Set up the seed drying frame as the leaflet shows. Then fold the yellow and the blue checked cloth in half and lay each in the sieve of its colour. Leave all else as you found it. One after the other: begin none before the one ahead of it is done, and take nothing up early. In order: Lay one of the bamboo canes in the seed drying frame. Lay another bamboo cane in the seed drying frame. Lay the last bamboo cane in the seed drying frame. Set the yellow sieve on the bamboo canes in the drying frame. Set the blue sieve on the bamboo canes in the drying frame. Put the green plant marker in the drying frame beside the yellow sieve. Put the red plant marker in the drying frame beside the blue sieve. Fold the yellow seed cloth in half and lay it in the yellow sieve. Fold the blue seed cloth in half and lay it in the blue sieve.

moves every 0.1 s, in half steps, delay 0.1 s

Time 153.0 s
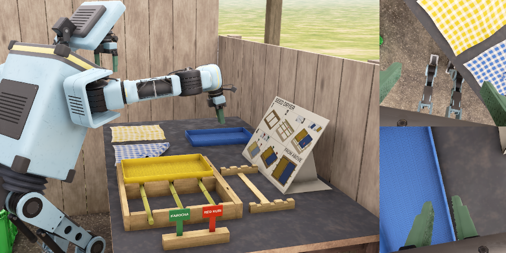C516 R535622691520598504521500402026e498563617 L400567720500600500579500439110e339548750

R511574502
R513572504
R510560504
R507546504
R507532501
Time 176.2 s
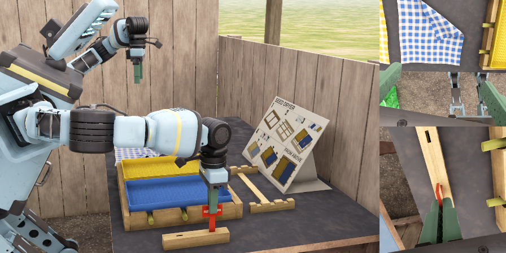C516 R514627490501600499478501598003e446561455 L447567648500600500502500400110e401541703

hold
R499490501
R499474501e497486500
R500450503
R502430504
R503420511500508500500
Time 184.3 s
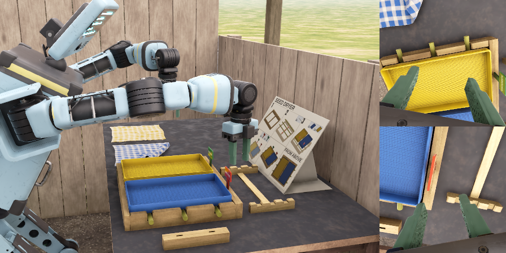C516 R537611541500600500579500562045e470554504 L479595612500600500599500484065e429542673

L528526469500464500500
L528526469500464500496
L530526467499464499500
L530526467500464497496
L530526467501464499500
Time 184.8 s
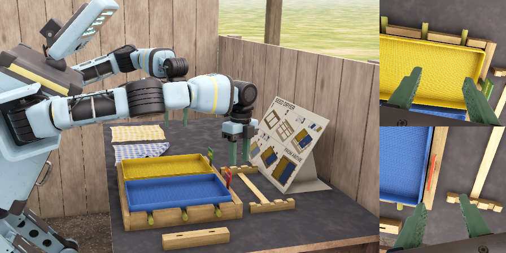C516 R537611541500600500579500562045e470554504 L487603603500600500598500518053e435545662

L530524467500464500496
L530526467500464500500
L528526469500464500496
L527524470500466500500e508510456
L524522473499470499500
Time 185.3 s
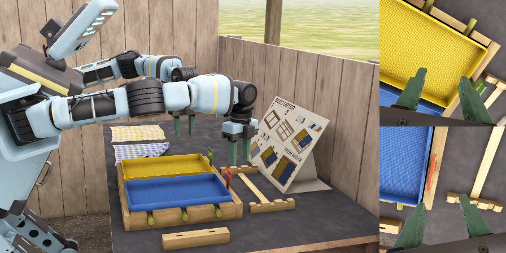C516 R537611541500600500579500562045e470554504 L494609595500600500587500549045e439550650

L517516481499478499500
L511510488500486500500
L505504494
L501500499500498500500
L500500500
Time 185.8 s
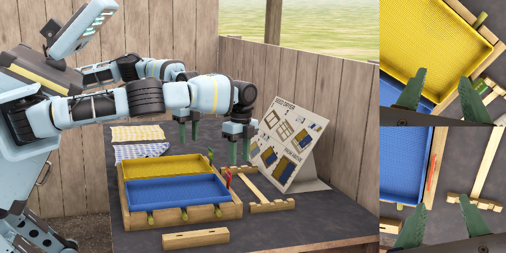C516 R537611541500600500579500562045e470554504 L498612591500600500579500562045e440552642

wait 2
B501501505
B502502513
B503502522
B504503531
B506505540
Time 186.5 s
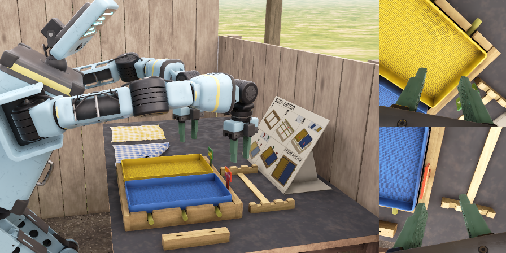C516 R539611547500600500576500565045e473554508 L497612596500600500576500564045e438552646

B507506548
B508506555
B509507562
B509508568
B510509573
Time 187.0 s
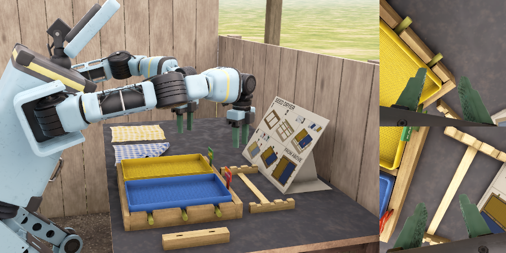C516 R543611586500600500563500578045e485554535 L493612626500600500563500578045e426552664

R500500503 B511509577
B511510580
B511510582
B511510582
B511510582
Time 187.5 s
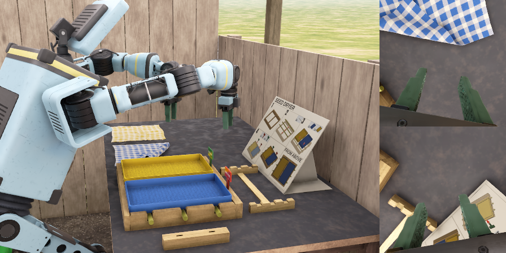C516 R535611645500600500538500592045e494554580 L476613669500600500538500592045e401552686

B511510581
B511509579
B510509576
B510508572
B509507565
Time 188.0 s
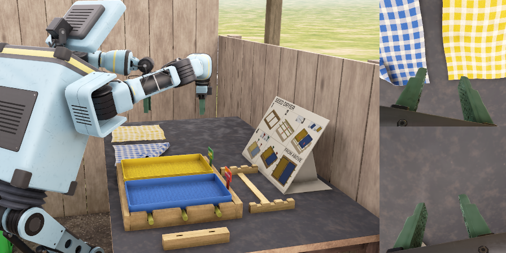C516 R510611701500600500509500600045e490554627 L446613707500600500509500600045e369552701

B508507559
B507506552
B507505545
B506504537
B504503528
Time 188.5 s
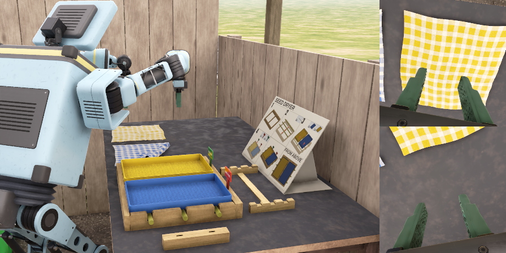C516 R484611733500600500489500599045e478554658 L421612726500600500490500599045e345552705

R501500499 B502502519
B501501510
hold
hold
hold
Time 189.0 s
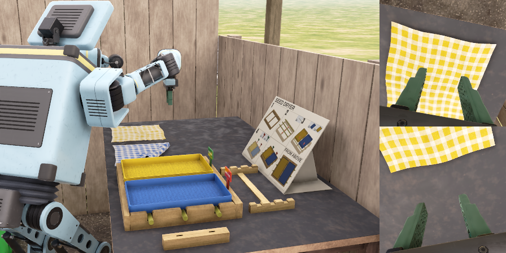C516 R473611743500600500482500598045e474554667 L410612732500600500482500598045e337552705

hold
R497502500 L500502500
R494514500 L497514500
R487530499 L493530499
R474554498500498500500 L489556498500498500500
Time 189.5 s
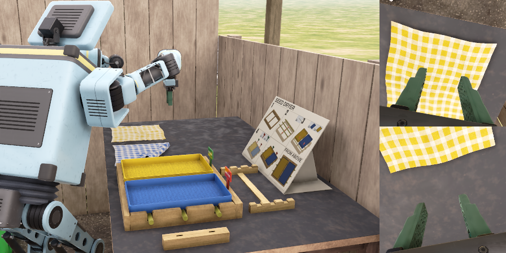C516 R472612743500600500482500598045e474554667 L410614732500600500482500598045e338552705

R462576498500496500500 L484580497500496500500
R457592496 L483594498
R456594498500498500500 L481598497500498500500
R462586498501496501500 L484588497500498500500
R467576497 L489574498
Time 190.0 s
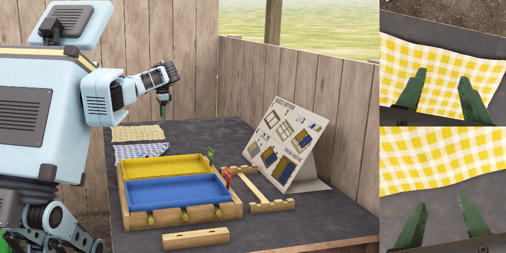C516 R464629743500600500480500598045e474563668 L406632731500600500480500598045e334562708

R481562497 L493558499500498500500
R493546499 L497542500
R500532500 L500530500
R500524500 L500524500
R500514500 L500514500
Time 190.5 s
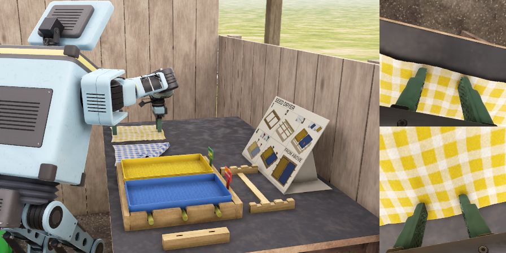C516 R459646742500600500479500598045e472570670 L404648731500600499479501598045e334570709

R500506500500500500497 L500508500500500500497
L500508500500500500509
hold
hold
hold
R499506501499500499490 L500510500500500500490
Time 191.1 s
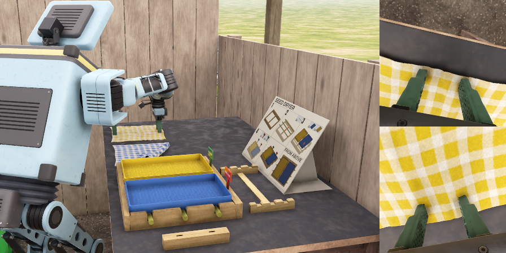C516 R459648742500600500479500598043e472571670 L404649731500600500479500598044e334570709

hold
L501508501
R499506499
R499506499499498501490 L501510501500500500490
R497506500
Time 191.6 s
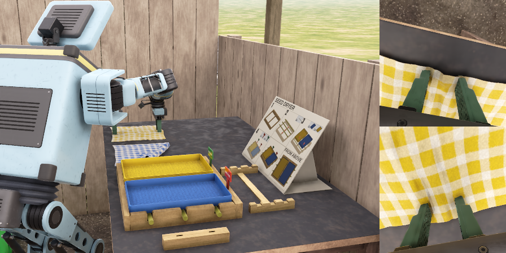C516 R458648742501600500479500598028e472571670 L404649730500600500479500598029e334570709

L501508501500500500497
hold
R499506499500500500490 L501510501500500500490
hold
R499506499 L503508503
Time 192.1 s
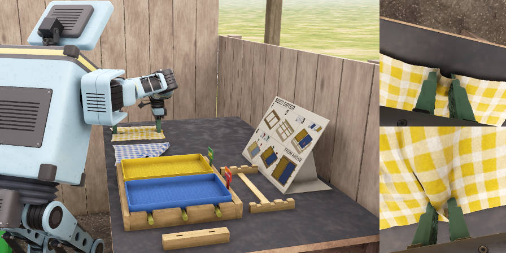C516 R458648742500600501479499598015e472571670 L404649730500600500479500598017e334570709

hold
R497506500499500501493 L501510501500500500492
R497506500499500501493 L503510503500500500492
R499506499 L503510503500500500494
L503508503500500500494
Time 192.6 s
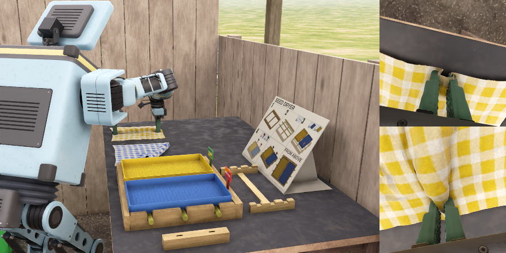C516 R458648742500600501479499598008e472571670 L405649731500600500479500598010e335571709

L501508501500500500495
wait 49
R499498499 L501500501
R500486500 L501488501
R501464501 L501466501
R501442501500500500495 L500444500e490460499
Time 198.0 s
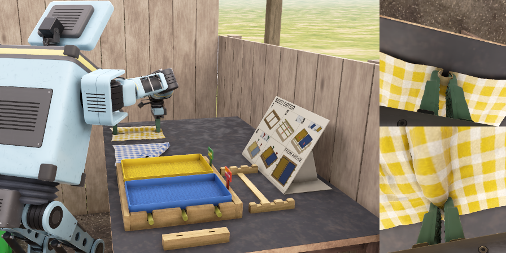C516 R458647742500600500479500598006e473570670 L405649731500600500479500598010e335570709

R503424500 L497426497
R503414500e503452494 L497414497
R501410501e498450496 L497408500
R499408501 L494408497
R490408502500496500500 L487408491500494500500
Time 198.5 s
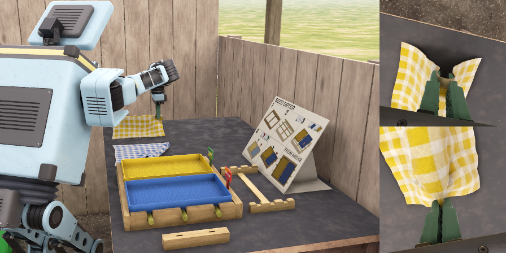C516 R458627742500600500478500598002e474559668 L405629731500600500479500598010e332558708

R478414504499490499500 L478412483500488500500
R458422508499480499500 L466420469500482500500
R440432510500472500500 L454432458499474501500
R425446511500468500500 L445448450497468500500
R414460511500464500500 L442460445497464500500e436450490
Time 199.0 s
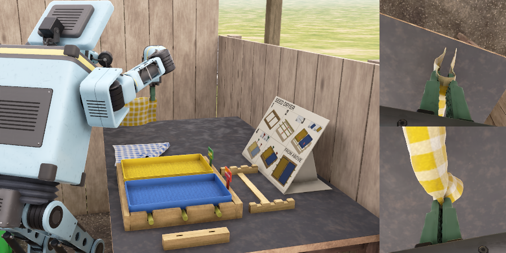C516 R449605744500600500465500594002e468549669 L397607725500600501466500594010e322544708

R407472510500462500500 L441472443499462501500
R404476508500462500500 L445476445500462500500
R404478505500462500500 L451478447500462500500
R407480505499464501500 L452480451500464500500
R419484503499470501500 L461484459499470501500
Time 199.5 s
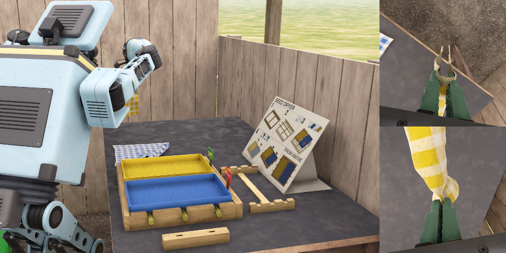C516 R428597746500600500438500579002e454546675 L384599711501600500438500579010e306532704

R436488502500476500500 L470486470497476500500
R456492501500484500500 L481490480497484500500
R473496500500490500500 L489494488500490500500
R489498501 L497498494
L499500499
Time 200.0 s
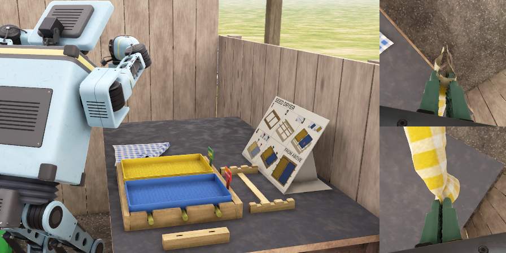C516 R410593746500600500422500562003e443546678 L375595703500600500422500562010e298528702

hold
hold
hold
hold
hold
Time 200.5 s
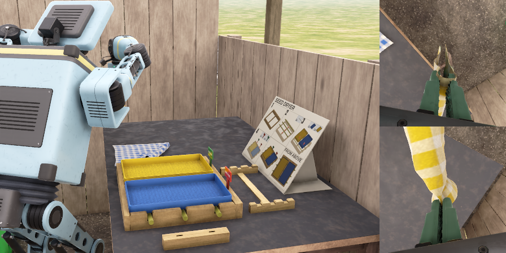C516 R409593747500600500421500562003e443546678 L375595703500600500422500562010e298528702

hold
R501500499
hold
hold
hold
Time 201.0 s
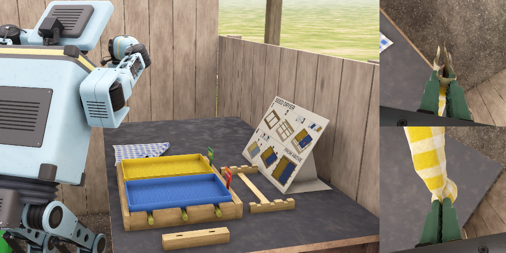C516 R410593746500600500421500562003e443546678 L375595703500600500422500562010e298528702

hold
hold
B497497494
B491493483
B484488470
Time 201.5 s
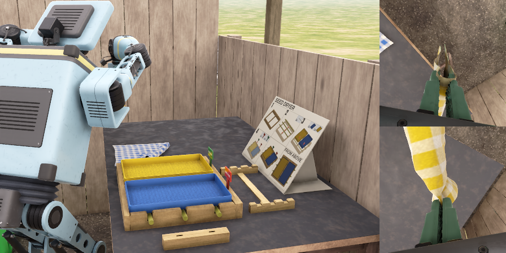C516 R410593746500600500422500562003e444546677 L375595702500600500422500562010e299528702

B477483458
R503498497 B470478446
B465475437
B462472431
B459471426
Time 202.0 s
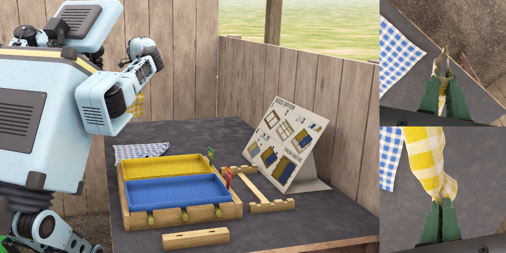C516 R440593721500600500433500574003e461546647 L398595683500600500433500575010e323528695

B458470424
B457470423
B459471426
B461473430
B466476437
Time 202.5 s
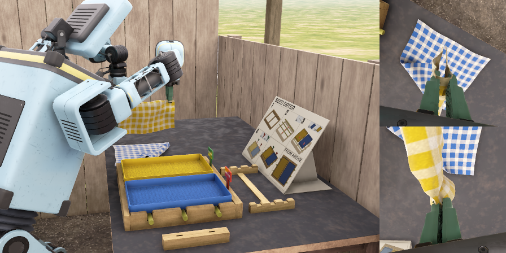C516 R479593667500600500456500590002e479546591 L429595643500600500457500590010e359528676

B471479445
B477482456
B483487468
B490492481
hold
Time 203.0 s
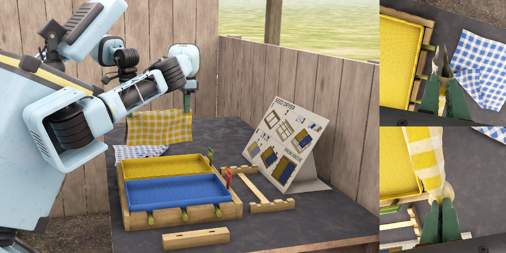C516 R496593627500600500474500597002e482546552 L442595612500600500475500597010e380528658

hold
hold
hold
hold
hold
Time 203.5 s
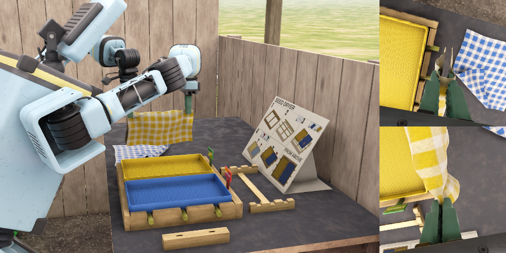C516 R497593625500600500475500597002e481546550 L442595611500600500476500597010e381528657

hold
hold
hold
hold
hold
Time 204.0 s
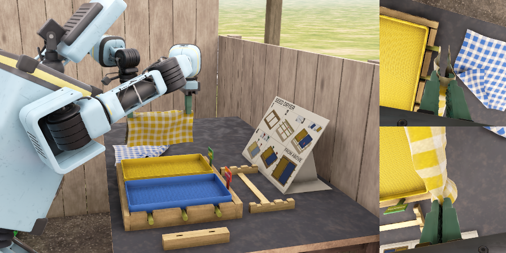C516 R497593625500600500475500597002e481546550 L442595611500600500476500597010e381528657

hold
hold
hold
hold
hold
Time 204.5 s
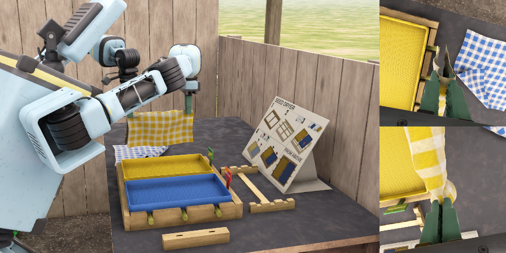C516 R497593624500600500475500597002e481546550 L442595611500600500476500597010e381528657

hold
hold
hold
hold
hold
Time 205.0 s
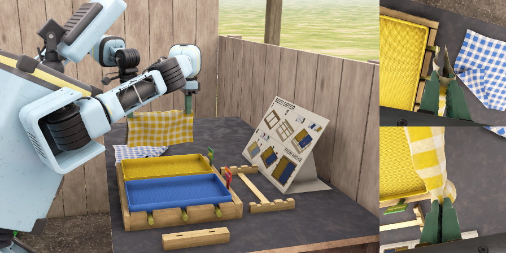C516 R497593624500600500475500597002e481546550 L442595611500600500476500597010e381528657

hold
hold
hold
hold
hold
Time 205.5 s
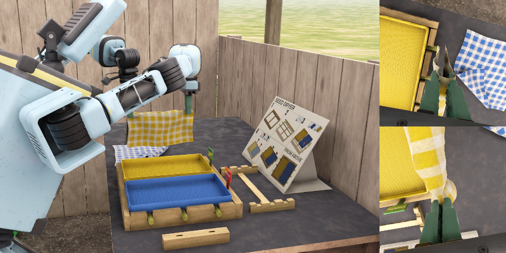C516 R497593624500600500475500597002e481546550 L442595611500600500476500597010e381528657

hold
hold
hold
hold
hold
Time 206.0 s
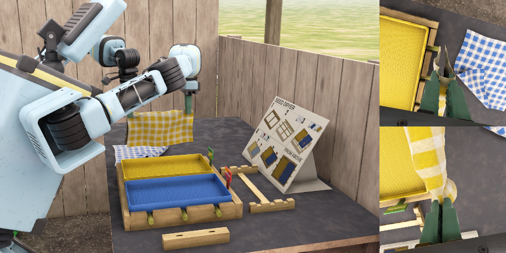C516 R497593624500600500475500597002e481546550 L442595611500600500476500597010e381528657

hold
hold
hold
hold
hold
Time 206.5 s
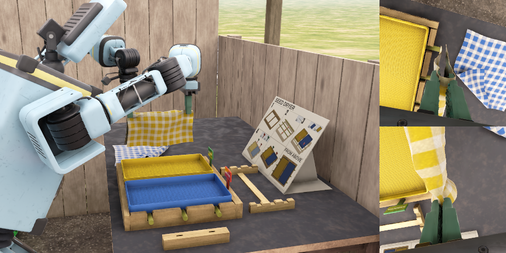C516 R497593624500600500475500597002e481546550 L442595611500600500476500597010e381528657

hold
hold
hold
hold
Le502508504
Le508530515
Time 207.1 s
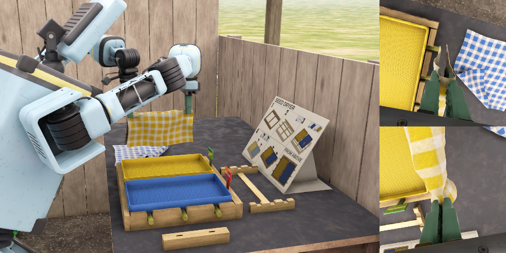C516 R497593624500600500475500597002e481546550 L442595611500600500476500597010e381528657

Le513550525
Le515556525
Le515558522
Le516558518
Le516560515
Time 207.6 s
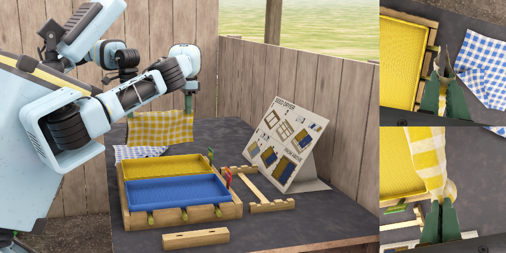C516 R497593625500600500475500597002e481546550 L442595611500600500476500597010e384540662

Le518558510
R500502497 L500504500e516550506
R501506493 L501508496501500501500e513528501
R503518484503502500500 L502518486
R506530473504502501500 L504528474504502501500
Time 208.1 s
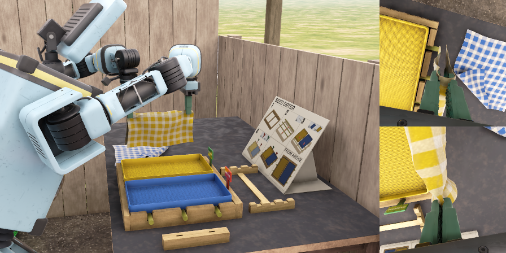C516 R497594624500600500475500597002e482546549 L442596611500600500476500597010e388553664

R507538463506502503500 L505536464507502501500
R507540460509502502500 L505540462507502501500
R506540457509502502500 L507540460507502501500
R508538456509502502500 L508540459509502502500
R508536456509502502500 L509536457509500502500
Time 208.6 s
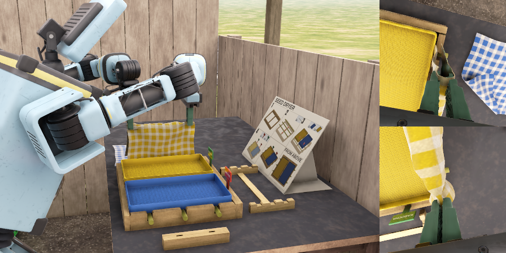C516 R498603614499600506477494597002e492548535 L444605602499600506477494597010e396555659

R511534456509500502500 L509534457509500502500
R511532456509500502500 L511532456509500502500
R509530457509500502500 L511530456509500502500
R511530458509500502500 L509530457509500502500
R509530460509500502500 L509532460507500501500
